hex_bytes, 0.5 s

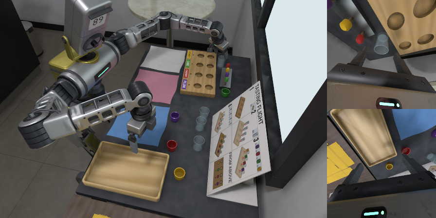R -62 670 488, 0 100 0, 43 0 90, 110. L 355 783 1182, 34 91 25, -59 0 81, 72. Base. Camera 1665, 1 73 68, 100 -1 0

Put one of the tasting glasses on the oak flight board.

8008008008008008000007E58109B480480280E57B800800800
